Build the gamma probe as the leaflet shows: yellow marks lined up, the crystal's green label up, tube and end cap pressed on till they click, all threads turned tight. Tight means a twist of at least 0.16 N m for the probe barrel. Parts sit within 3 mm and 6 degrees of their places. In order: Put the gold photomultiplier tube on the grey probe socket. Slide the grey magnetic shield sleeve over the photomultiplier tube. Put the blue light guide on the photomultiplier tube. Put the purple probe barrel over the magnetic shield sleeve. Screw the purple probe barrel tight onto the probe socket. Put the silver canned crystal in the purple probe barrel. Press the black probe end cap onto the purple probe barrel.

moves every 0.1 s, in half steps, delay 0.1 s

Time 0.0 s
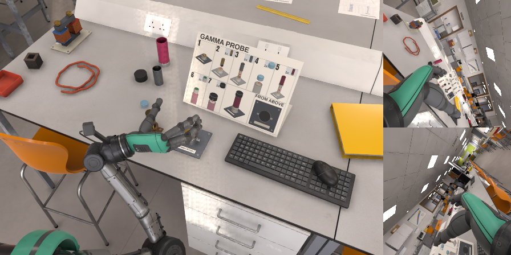C551 R484647379560483578578490438096t515488623i521606624m504606625r487607622l472604602e471726320 L345666395598483504501480402096t515512623i521394624m504394625r487393622l472396602e254726322

hold
B502497498
B507490491
B513479483
B520468474
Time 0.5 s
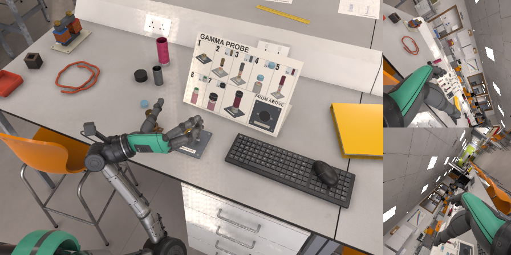C551 R486646378561482577577489437096t515488623i521606624m504606625r487607622l472604602e473726320 L348666396598482503499480402096t515512623i521394624m504394625r487393622l472396602e256726324

B526458466
B531451459
B534445455
B536441452
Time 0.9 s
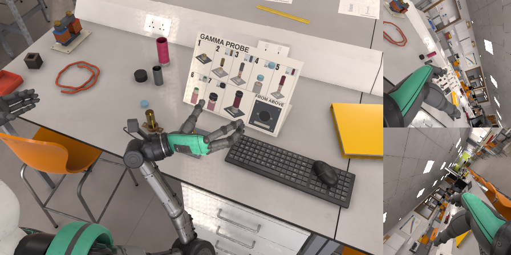C551 R518647375569483570570490429096t515488623i521606624m504606625r487607622l472604602e498726318 L383666408598483491488480403096t515512623i521394624m504394625r487393622l472396602e282726347

B536439451
B535441452
B534444455
B531450459
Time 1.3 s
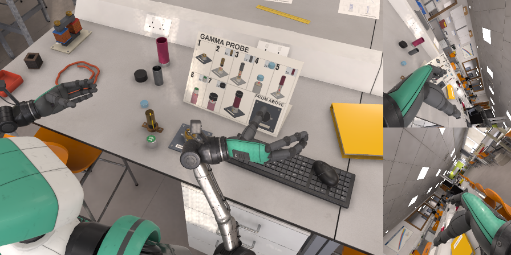C551 R549648367577483562561490421096t515488623i521606624m504606625r487607622l472604602e519726313 L419666416596483480477480405096t515512623i521394624m504394625r487393622l472396602e307726364

B526457465
B520467472
B514477481
B508489491
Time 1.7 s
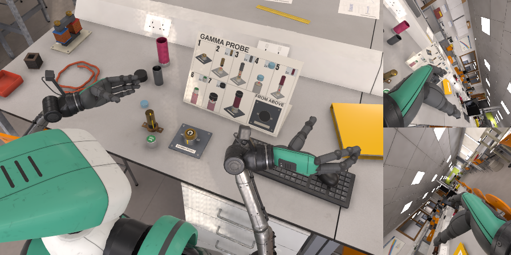C551 R574648357583483554553490416096t515488623i521606624m504606625r487607622l472604602e541726306 L449666418594483471468480408096t515512623i521394624m504394625r487393622l472396602e337726380

hold
hold
hold
hold
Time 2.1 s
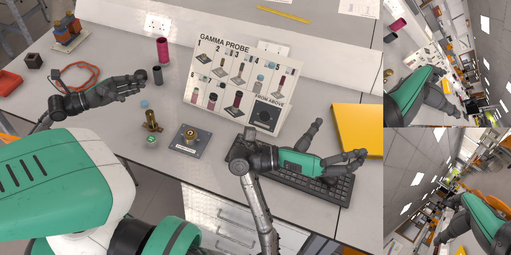C551 R573647357583483554553489416096t515488623i521606624m504606625r487607622l472604602e542726306 L448666419594482470467480408096t515512623i521394624m504394625r487393622l472396602e338726381

hold
hold
Li499500500m500513500r500505501
Li496500500m500539491r500528499l501515506
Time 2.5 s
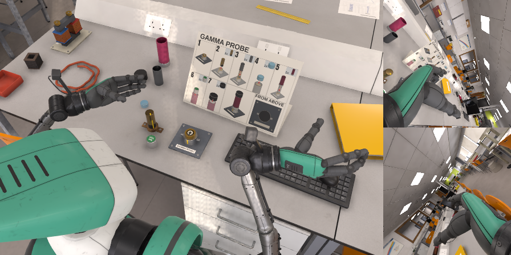C551 R575648357583483554553490416096t515488623i521606624m504606625r487607622l472604602e542726306 L450666418594483471467480408096t515512623i521394624m504394625r487393622l472396602e338726381

Li495500500m501555468r501559478l505546502
Li496500500m502544454r502557452l507562477
Lm502520462r503531449l505544453
Lm501505481r501506469l502515461
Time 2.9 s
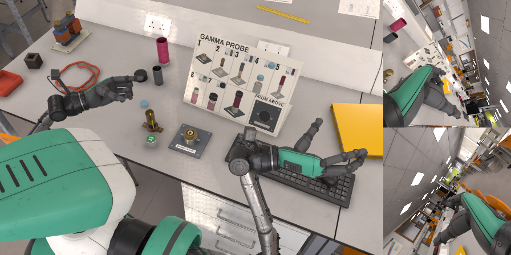C551 R574647357583483554553490416096t515488623i521606624m504606625r487607622l472604602e542726306 L449666418594483471467480408072t515512623i516395624m505455586r490459586l478456591e338726381

Ll500500480
hold
L498502506500498503500t500496501i499509501l501500497
L496510522500496507500t500490501i499515501
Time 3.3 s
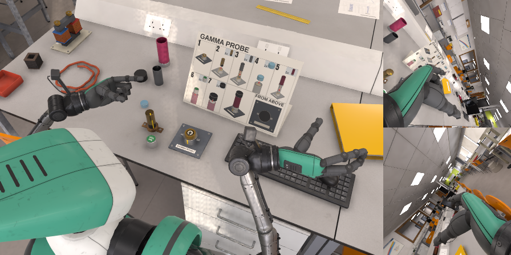C551 R574647357583483554553490416096t515488623i521606624m504606625r487607622l472604602e542726306 L449667419594483471468480407069t515511623i515398625m506457575r490460566l478461560e338726381

L493526540500490517500t500488501i500515501
L489554549502480534500t500487500i500512500
L487574552502472548500t500488500i500506500
L485584548501468556500t500497500
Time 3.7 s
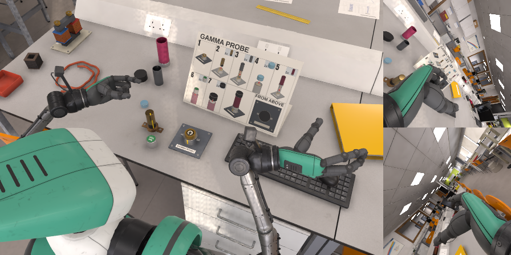C551 R574647357583483554553490416096t515488623i521606624m504606625r487607622l472604602e542726306 L447677428598503482483476404044t515495624i515415625m506457575r490460566l479461560e334720382

L484584545502466558500t500487500i501514499m500500498r500500498l500500499
L486586539502466558500t500496500i500501500m500500499r501500500l501500500
L486586537502466558500
L484586533502466558500m500500501r500500501l500500501
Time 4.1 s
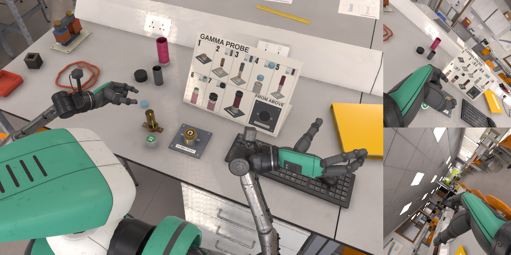C551 R574647357583483554553490416096t515488623i521606624m504606625r487607622l472604602e542726306 L444696437591542504515477404036t515488624i515418625m506457573r491460566l479461559e332710388

L484586533502464558500
L489588539500466557500
L497588542500468554500
L504580538500474547500
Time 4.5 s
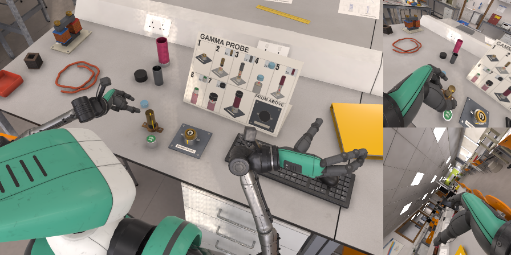C551 R574647357583483554553490416096t515488623i521606624m504606625r487607622l472604602e542726306 L441712445569569521541487410038t515489624i515417625m506457574r490460566l479461560e340712395

L510566530500480537500
L513548519501486526500
R498498499 L513532512501490516500
L508516506
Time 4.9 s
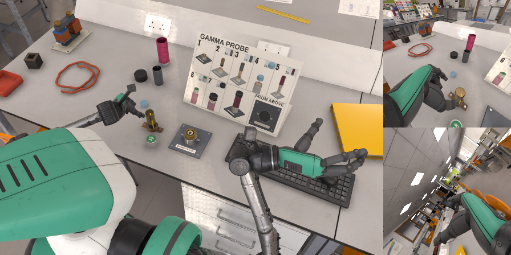C551 R574647357583483554553490416096t515488623i521606624m504606625r487607622l472604602e542726306 L442725451548583530554499416038t515489624i515416625m506457574r490460566l478461560e353716401

hold
hold
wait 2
L508510499t500495500i500505500
L517522500t500494500
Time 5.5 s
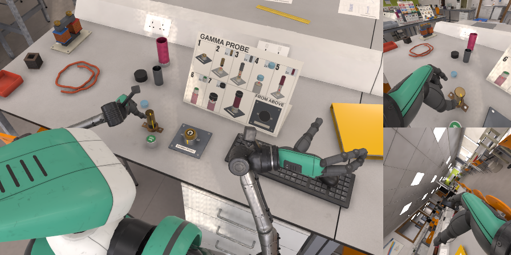C551 R574647357583483554553490416096t515488623i521606624m504606625r487607622l472604602e542726306 L442726451546583530555500416038t515489624i515416625m506457574r490460566l478461560e355717401

L525534506i500505500
L527540510t500497500i500504500l500500499
L525540510t501486498i502515498m500500498r500500498l500500498
L520534510t500499500i500502500m500499500r500500499l501500500
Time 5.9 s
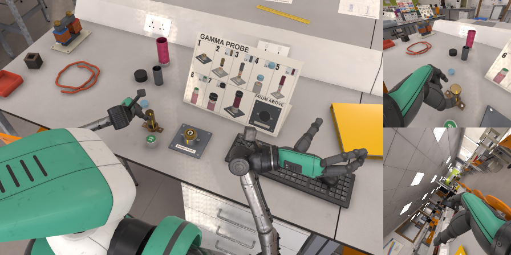C551 R574647357583483554553490416096t515488623i521606624m504606625r487607622l472604602e542726306 L446732452546583530555500416029t515484624i515423625m506457574r490460566l478461560e358720401

L514526508i499497500m500500501r500500501e509502501
L510518507m500500501r500500501
L505510504
hold
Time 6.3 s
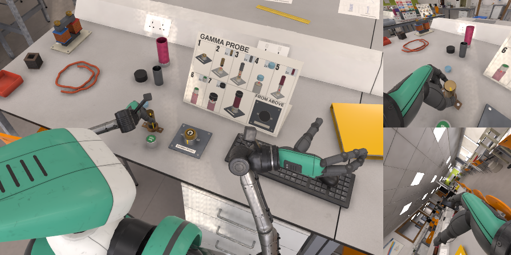C551 R574647357583483554553490416096t515488623i521606624m504606625r487607622l472604602e542726306 L450738454546583530555500416026t515482624i515425625m506456574r490460566l479461560e361721401

hold
L500498500
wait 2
Lt500496500i500502500
Lt500494500i500504500
hold
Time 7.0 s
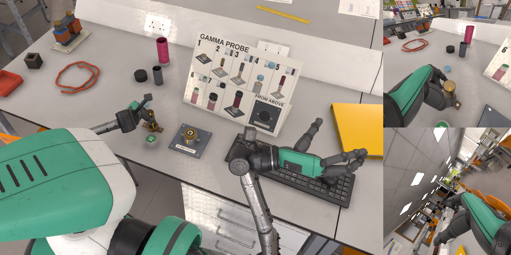C551 R574647357583483554553490416096t515488623i521606624m504606625r487607622l472604602e542726306 L450738454546583530555500416026t515482624i515424625m506456574r490460566l479461560e361721401

Lt500496500i500504500
Lt500496500i500504500
Lt500496500
Lt500501500i500504500
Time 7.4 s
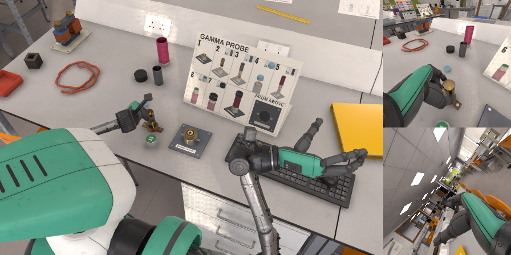C551 R574647357583483554553490416096t515488623i521606624m504606625r487607622l472604602e542726306 L450738454546583530555500416018t515476625i515429625m506457574r490460566l479461560e361721401

Lt500496499
Lt501488497i502510498m500500497r500500497l500500498
Lt501479494i502516495l500500497
Li502518495m500500497r500500497
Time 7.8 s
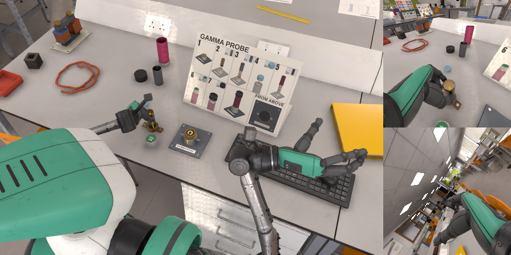C551 R574647357583483554553490416096t515488623i521606624m504606625r487607622l472604602e542726306 L450738454546583530555500416016t515474624i516431625m506456572r490460565l479461559e361721401

Lt502480495i503519495m500500497r500500497l501500497
Li503519495m500500497r500500497
Lm500500497r500500497l501499498
Lm500500497r500500497l500500498
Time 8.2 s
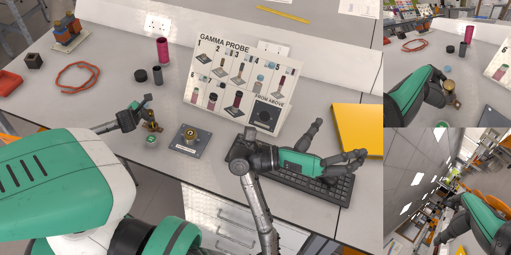C551 R574647357583483554553490416096t515488623i521606624m504606625r487607622l472604602e542726306 L450738454546583530555500416015t515473624i516431625m506456569r490460561l479461555e361721401

hold
Lt502481494m500500497r500499497l500500498
hold
hold
L500492500m500499498r499499499l500499499
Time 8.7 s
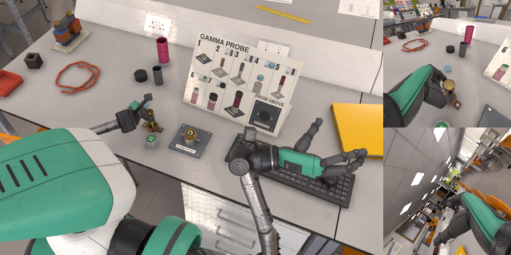C551 R574647357583483554553490416096t515488623i521606624m504606625r487607622l472604602e542726306 L450738454546583530555500416015t515473624i516431625m506456564r491459557l479460552e361721401

L500484500
L500476500
L498472499r500498499l500499499
L498466499
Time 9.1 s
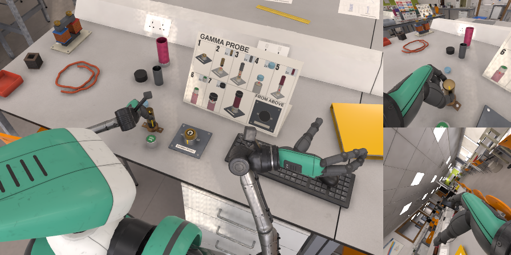C551 R574647357583483554553490416096t515488623i521606624m504606625r487607622l472604602e542726306 L450735454546583530555500416015t515473624i516431625m506455563r490458556l478459551e361720402

L501462498500502500500
L510464497500510500500
L519466494500522500500
L535472489500536500500
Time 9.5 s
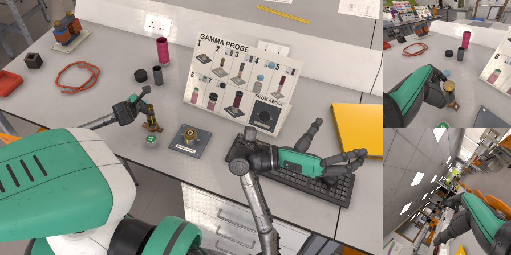C551 R574647357583483554553490416096t515488623i521606624m504606625r487607622l472604602e542726306 L452727453548583527549500413015t515473624i516431625m506455563r490457556l478459551e362718404

L552476483500548500500
L561480480500556500500e499486509
L564480480500558500500e500484510
L564482480500558500500
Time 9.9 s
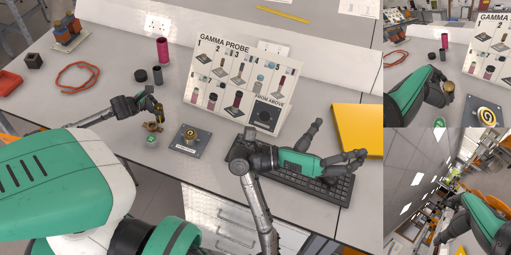C551 R574647357583483554553490416096t515488623i521606624m504606625r487607622l472604602e542726306 L463723449554584509516500401015t515473624i516431625m506455563r490457556l478459551e363716405

L564484480500556497500
L556486481500550497500
L548486485501542498500t503481494
L537490487500532500500
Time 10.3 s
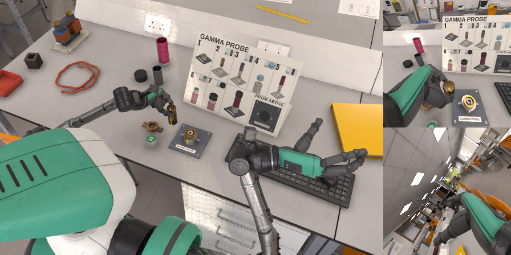C551 R574647357583483554553490416096t515488623i521606624m504606625r487607622l472604602e542726306 L475721445554583490481500402015t515473624i516431625m506455563r490457556l478459551e366714407

L526494492500522500500
L514496495498512499500
hold
hold
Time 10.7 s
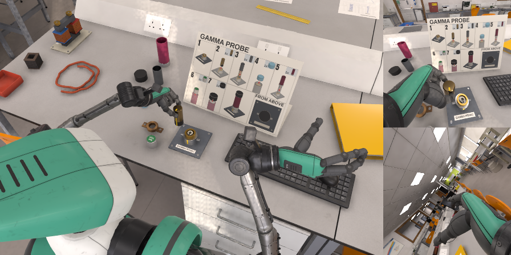C551 R574647357583483554553490416096t515488623i521606624m504606625r487607622l472604602e542726306 L478720443553583483471499404015t516473624i516431625m506455563r490457556l478459551e369714408

L500498500501500498500
hold
hold
L498500499
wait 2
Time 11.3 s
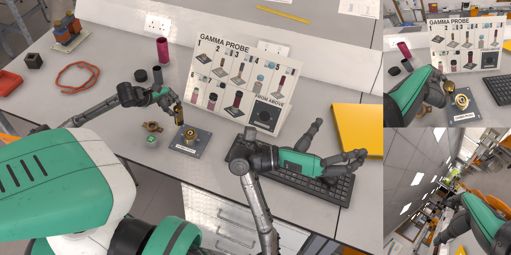C551 R574647357583483554553490416096t515488623i521606624m504606625r487607622l472604602e542726306 L478720443553583484471500404015t516473624i516431625m506455563r490457556l478459551e368714408

L515500489502498501500
L532502476503498502500
L544504467505498504500
L541506468
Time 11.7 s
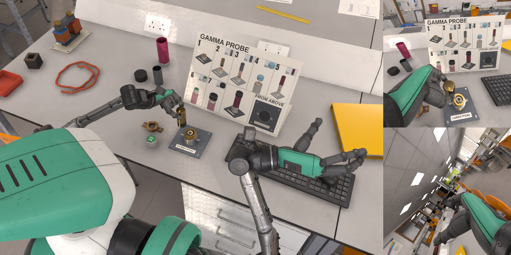C551 R574647357583483554553490416096t515488623i521606624m504606625r487607622l472604602e542726306 L482720441553584485472501404015t516473624i516431625m506455563r490457556l478459551e371714408

L532508474504498501500
L521508481
L511514491
L505518496e498502499
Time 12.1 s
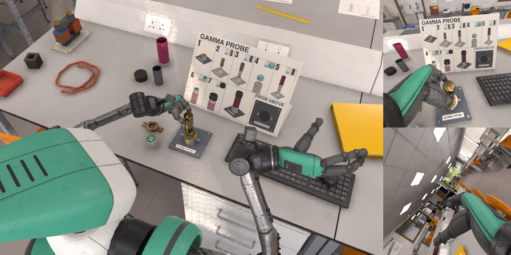C551 R574647357583483554553490416096t515488623i521606624m504606625r487607622l472604602e542726306 L488722436552585488473503404015t516473624i516431625m506455563r490457556l478459551e377716408

L500522500
L497520500
hold
L500504500
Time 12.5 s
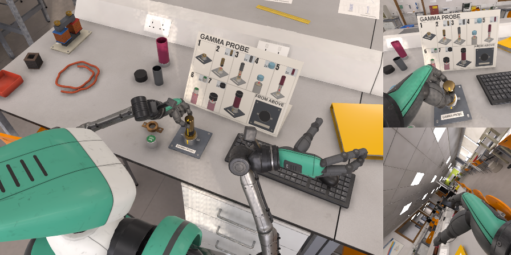C551 R574647357583483554553490416096t515488623i521606624m504606625r487607622l472604602e542726306 L488726436552585488473503404015t516473624i516431625m506455563r490457556l478459551e376717408

L500500500
hold
hold
L500508500t503472490i504529489
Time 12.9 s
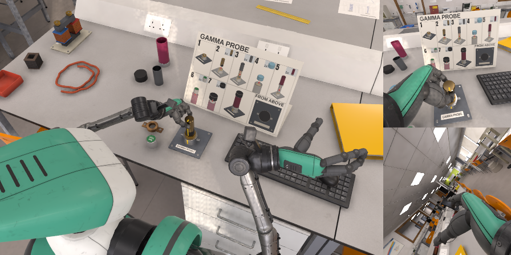C551 R574647357583483554553490416096t515488623i521606624m504606625r487607622l472604602e542726306 L488726436552584488473503404015t516473624i516431625m506455563r490457556l478459551e376717407

L500516500t503467487i505534486
L498522499t503465486i505535485
L498528499
L500532500i505535485
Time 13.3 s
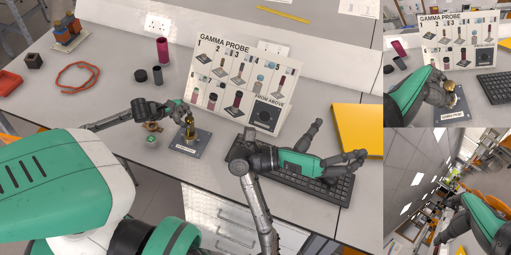C551 R574647356583483554553490416096t515488623i521606624m504606625r487607622l472604602e542726306 L488727436553584489473504404014t518472624i517431625m506455563r490457556l478459551e376718407

L502534501
L502534501
hold
L502526501
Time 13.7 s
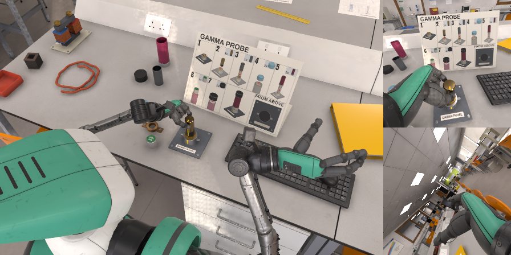C551 R574647356583483554553490416096t515488623i521606624m504606625r487607622l472604602e542726306 L488727436554583489472505404014t519472624i516431625m506455563r490457556l478459551e375718407

L503516500
L503508500
L501504498
L500504500
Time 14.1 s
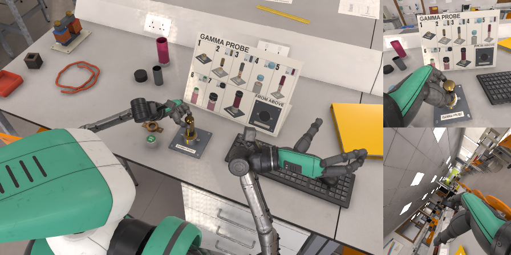C551 R574647357583483554553490416096t515488623i521606624m504606625r487607622l472604602e542726306 L488727436553584488472504404014t518472624i515431625m506455563r490457556l478459551e376718407

L500504500
hold
hold
hold
L500500500500500500500t503465485i506534486
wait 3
L500502500t501478493i503522494
L500506500t500496499i500504499
L500506500498500499500t500501500i500499500
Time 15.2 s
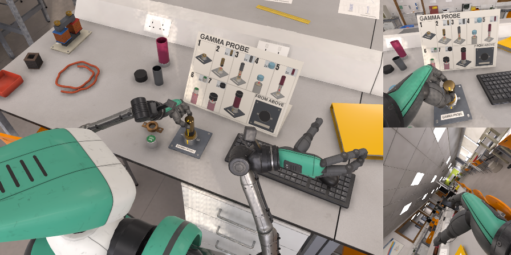C551 R574647357583483554553490416096t515488623i521606624m504606625r487607622l472604602e542726306 L488727436553584488472504404015t517473624i515430625m506455563r490457556l478459551e376718407

L500506500497500498500t500501500i500499500
Lt500502500i500499500
Lt500502500i500499500
Lt499510500i500493500m500501503r500502502l500501502
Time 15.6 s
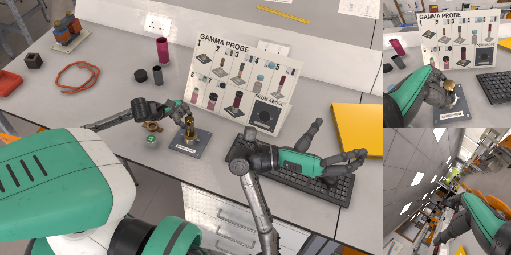C551 R574647357583483554553490416096t515488623i521606624m504606625r487607622l472604602e542726306 L488728436554583487472503404019t517475624i515428625m506455563r490457556l478459551e375718407

Lt498511500i500490500m500501506r500501504l500501503
Li500494500m500500506r500503504l501502506
Lt499503500i500499500m500500506r500501505l500500504
L499488502500498500500t499504500i500498500m500500506r500500504l500500502
